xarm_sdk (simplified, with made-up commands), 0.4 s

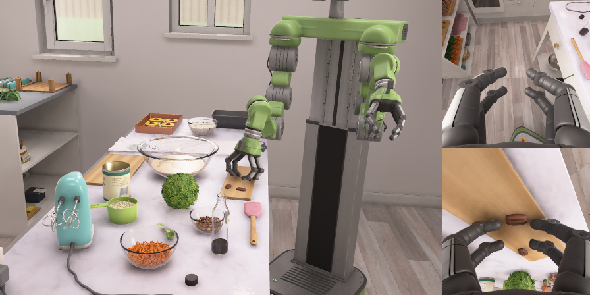R 594 -50 926, 30 -5 -95, 14 99 0, 40, tips 18 -28 131, 18 28 131, -18 28 131, -18 -28 130. L 475 386 1155, 64 30 -71, 43 -90 0, 31, tips 18 24 147, 18 -23 147, -18 -24 147, -18 23 147. Base. Camera 1854 785 1519, -77 -56 -30, -60 80 3
right.set_servo_cartesian([594.0, -49.6, 925.8, -179.8, 17.8, 172.1])
right.set_gripper_position(272)
right.move_thumb(18.0, -28.3, 131.0)
right.move_index(18.4, 28.1, 130.7)
right.move_middle(-18.4, 27.7, 130.5)
right.move_ring(-18.4, -27.8, 130.3)
left.set_servo_cartesian([474.8, 385.9, 1155.3, -179.7, -44.8, 25.1])
left.set_gripper_position(209)
left.move_thumb(18.2, 23.7, 146.7)
left.move_index(18.4, -23.3, 146.9)
left.move_middle(-18.4, -23.5, 146.6)
left.move_ring(-18.4, 23.4, 146.7)
base.move(0.0, 0.0, 0.0)

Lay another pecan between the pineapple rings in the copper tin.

right.set_servo_cartesian([594.0, -48.7, 921.9, -179.8, 17.9, 172.5])
right.set_gripper_position(274)
right.move_index(18.4, 28.2, 130.6)
right.move_middle(-18.4, 27.0, 129.8)
right.move_ring(-18.4, -27.2, 130.1)
left.set_servo_cartesian([474.6, 386.0, 1155.4, -179.7, -44.9, 25.0])
left.set_gripper_position(208)
left.move_thumb(18.2, 23.8, 146.7)
left.move_index(18.4, -22.9, 147.3)
left.move_middle(-18.4, -24.2, 146.7)
left.move_ring(-18.4, 23.7, 147.1)
base.move(-0.1, -0.2, 0.0)
